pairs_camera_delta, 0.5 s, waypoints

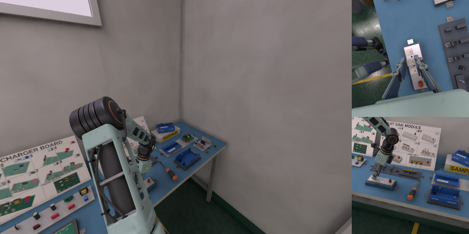R -215 382 700, -26 95 19, -67 -32 67, 27. Base. Camera 1569, 0 -91 -42

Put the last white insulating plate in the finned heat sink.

position x=+0 y=+4 z=+2 grip=-26 | base forward=+0 left=+0 turn_left=+0.0
